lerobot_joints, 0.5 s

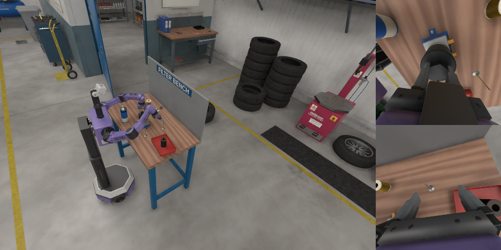R joints 134 45 65 95 73 83 21, 609 -207 1228, 56 4 -83, 7 -100 0, 94. L joints 97 16 112 84 -22 -152 -158, 483 25 1181, 0 0 -100, 93 -36 0, 41. Torso joints 790. Base. Camera -13 -1639 2517, 43 62 -66, 86 -50 9
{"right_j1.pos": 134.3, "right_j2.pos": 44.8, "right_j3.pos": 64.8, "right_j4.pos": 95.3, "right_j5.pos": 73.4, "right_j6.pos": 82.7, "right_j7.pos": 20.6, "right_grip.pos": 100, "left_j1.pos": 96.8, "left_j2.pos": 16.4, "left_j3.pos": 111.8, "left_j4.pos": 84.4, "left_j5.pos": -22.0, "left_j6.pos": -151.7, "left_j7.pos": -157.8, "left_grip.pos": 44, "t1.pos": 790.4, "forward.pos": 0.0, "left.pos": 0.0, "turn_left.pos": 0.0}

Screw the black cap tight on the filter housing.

{"right_j1.pos": 134.3, "right_j2.pos": 44.7, "right_j3.pos": 64.8, "right_j4.pos": 95.3, "right_j5.pos": 73.4, "right_j6.pos": 82.7, "right_j7.pos": 20.6, "right_grip.pos": 100, "left_j1.pos": 94.7, "left_j2.pos": 15.5, "left_j3.pos": 114.4, "left_j4.pos": 84.2, "left_j5.pos": -20.0, "left_j6.pos": -156.7, "left_j7.pos": -164.7, "left_grip.pos": 33, "t1.pos": 790.7, "forward.pos": 0.0, "left.pos": 0.0, "turn_left.pos": 0.0}
